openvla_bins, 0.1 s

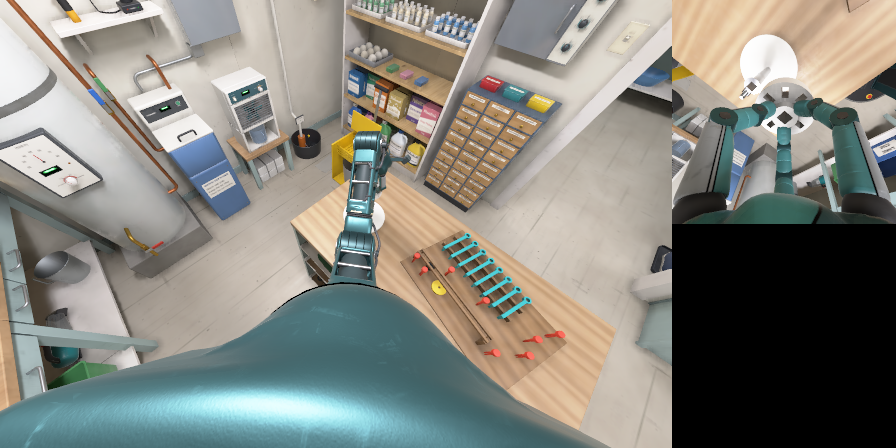R 128 -140 789, 4 48 88, -53 75 -39, 26, tips 0 -20 152, 19 11 152, -19 11 152. Base. Head 8 58. Camera 1693, 0 -53 -85

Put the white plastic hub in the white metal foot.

129 119 133 128 127 128 20 128 128 128 128 128 128 128 128 128 128 128 128 128 128
